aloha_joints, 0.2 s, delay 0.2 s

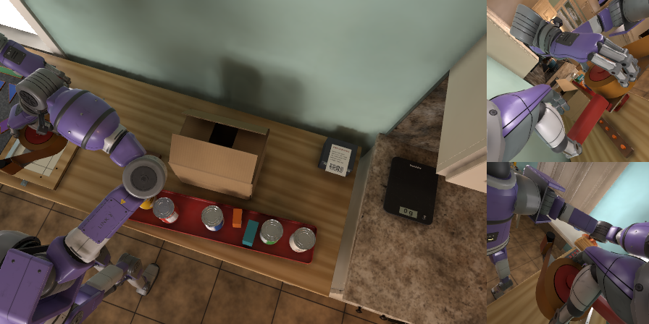R joints 121 31 -69 104 126 -81 -30, 353 14 419, 0 0 -100, -34 94 0, 96, tips 15 -12 123, 22 108 122, 4 105 126, -13 100 122. L joints 112 35 -58 84 114 -86 -44, 492 59 434, 14 -14 -98, 14 98 -12, 66, tips 14 -6 125, 21 -87 125, 4 -87 125, -13 -89 121. Torso joints 481. Base. Camera 177 -614 1219, 32 10 -94, 32 -95 1
[1.951, 0.603, -1.004, 1.466, 1.994, -1.509, -0.770, 0.69, 0.014, -0.006, 0.125, 0.021, -0.087, 0.125, 0.004, -0.087, 0.125, -0.013, -0.089, 0.121, 2.107, 0.543, -1.211, 1.811, 2.193, -1.410, -0.517, 1.00, 0.015, -0.012, 0.123, 0.022, 0.108, 0.122, 0.004, 0.105, 0.126, -0.013, 0.100, 0.122, 0.481, 0.000, 0.000, 0.000]

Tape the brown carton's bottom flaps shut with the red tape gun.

[1.950, 0.603, -1.004, 1.467, 1.994, -1.508, -0.770, 0.69, 0.015, -0.006, 0.125, 0.021, -0.088, 0.125, 0.004, -0.088, 0.125, -0.013, -0.088, 0.121, 2.109, 0.544, -1.209, 1.811, 2.194, -1.410, -0.517, 0.90, 0.012, 0.023, 0.124, 0.019, 0.076, 0.127, 0.005, 0.079, 0.126, -0.011, 0.092, 0.123, 0.481, 0.000, -0.019, 0.003]
